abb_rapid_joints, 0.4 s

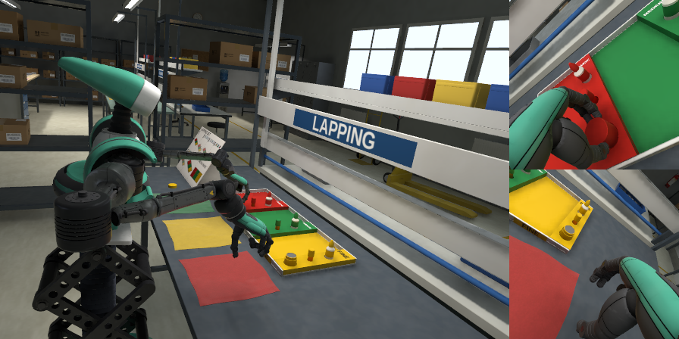R joints 92 112 -85 141 71 -59 37, 366 -357 995, 0 1 -100, 100 -4 0, 60, tips 15 9 124, 23 85 125, 7 84 125, -10 40 66, -22 39 60. L joints 57 55 -55 108 42 -74 52, 550 230 913, 0 0 -100, -100 -8 0, 36, tips 15 -20 124, 24 -70 125, 6 -72 125, -10 -43 56, -22 -42 51. Torso joints 262. Base. Camera 0 -1164 1491, 39 88 -27, 92 -37 11
T_ROB_R: MoveAbsJ [92.3,111.7,-84.9,140.6,71.2,-58.8,37.3], vmax, fine, tool0;
T_ROB_R: g_MoveTo 60.2;
T_ROB_R: Set_thumb [14.6,9.2,124.1];
T_ROB_R: Set_index [23.4,84.6,125.2];
T_ROB_R: Set_middle [6.6,84.1,124.7];
T_ROB_R: Set_ring [-10.0,40.1,65.8];
T_ROB_R: Set_little [-21.6,38.8,59.7];
T_ROB_L: MoveAbsJ [56.7,55.3,-55.2,108.2,41.6,-73.5,52.1], vmax, fine, tool0;
T_ROB_L: g_MoveTo 35.8;
T_ROB_L: Set_thumb [15.3,-20.2,124.2];
T_ROB_L: Set_index [24.2,-70.0,125.3];
T_ROB_L: Set_middle [6.0,-72.1,125.3];
T_ROB_L: Set_ring [-10.1,-43.1,55.9];
T_ROB_L: Set_little [-21.9,-41.6,50.6];
Set_torso [262.5];
Set_base [0.0,0.0,0.0];

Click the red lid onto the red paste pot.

T_ROB_R: MoveAbsJ [92.3,111.5,-84.9,140.6,71.1,-58.8,37.3], vmax, fine, tool0;
T_ROB_R: g_MoveTo 60.1;
T_ROB_R: Set_thumb [14.6,8.8,124.2];
T_ROB_R: Set_index [23.3,84.7,125.2];
T_ROB_R: Set_middle [6.5,84.2,124.7];
T_ROB_R: Set_ring [-10.0,40.0,65.8];
T_ROB_R: Set_little [-21.2,39.3,59.3];
T_ROB_L: MoveAbsJ [56.2,55.1,-55.4,107.8,41.2,-72.9,52.2], vmax, fine, tool0;
T_ROB_L: g_MoveTo 21.1;
T_ROB_L: Set_thumb [17.3,-52.2,114.2];
T_ROB_L: Set_index [22.4,-54.9,121.2];
T_ROB_L: Set_middle [6.1,-56.1,120.3];
T_ROB_L: Set_ring [-9.8,-43.5,55.5];
T_ROB_L: Set_little [-21.5,-41.6,50.6];
Set_base [0.0,-0.1,0.0];
